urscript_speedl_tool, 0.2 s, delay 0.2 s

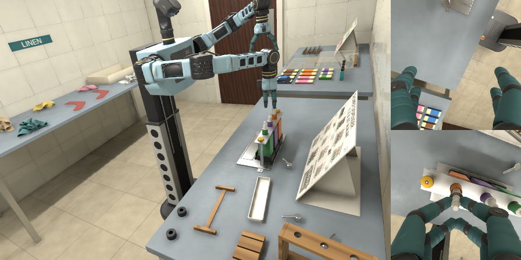R 270 481 1071, -1 100 0, -21 0 -98, 7, tips 18 -11 131, 19 12 131, -19 6 128, -19 -6 128. L 316 285 1353, 0 100 0, -99 0 15, 112, tips 19 66 131, 19 -67 131, -19 -66 131, -19 66 131. Base. Camera 686, -8 46 89, 99 17 0

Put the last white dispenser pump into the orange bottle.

speedl(in_tool([0.000, 0.000, 0.004, 0.00, 0.00, 0.00]), a=5) # right
rq_move(255) # right
set_thumb([0.000, 0.000, 0.000]) # right
set_index([0.005, 0.000, 0.000]) # right
set_middle([0.000, 0.000, 0.000]) # right
set_ring([0.000, 0.000, 0.000]) # right
speedl(in_tool([0.000, 0.000, 0.000, 0.00, 0.00, 0.00]), a=5) # left
rq_move(1) # left
set_thumb([0.000, 0.000, 0.000]) # left
set_index([0.000, 0.000, 0.000]) # left
set_middle([0.000, 0.000, 0.000]) # left
set_ring([0.000, 0.000, 0.000]) # left
set_base([0.000, 0.000, 0.00])
